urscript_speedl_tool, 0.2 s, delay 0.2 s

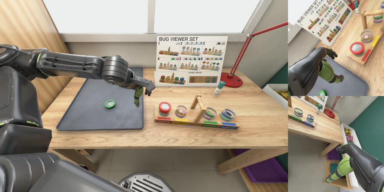R 497 273 -76, 0 100 0, 47 0 88, 96, tips 15 -12 123, 21 106 124, 4 106 125, -13 107 122, -28 104 102. L -5 351 336, 3 100 -1, -54 1 -84, 69, tips 15 -5 124, 24 -89 126, 6 -89 125, -10 -40 65, -22 -39 57. Base. Head 20 45. Camera 1192, 0 71 71, 100 0 0

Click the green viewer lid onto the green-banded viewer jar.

speedl(in_tool([0.001, -0.002, -0.001, 0.00, 0.00, 0.00]), a=5) # right
rq_move(0) # right
set_thumb([0.000, 0.000, 0.000]) # right
set_index([0.000, 0.000, 0.000]) # right
set_middle([0.000, 0.000, 0.000]) # right
set_ring([0.000, 0.000, 0.000]) # right
set_little([0.000, 0.000, 0.000]) # right
speedl(in_tool([-0.265, 0.055, 0.064, 0.00, -0.05, -0.63]), a=5) # left
rq_move(73) # left
set_thumb([0.000, 0.000, 0.000]) # left
set_index([0.000, 0.000, 0.000]) # left
set_middle([0.000, 0.000, 0.000]) # left
set_ring([0.000, 0.000, 0.000]) # left
set_little([0.000, 0.000, 0.000]) # left
set_base([0.000, 0.000, 0.00])
set_head([0.00, 0.00])
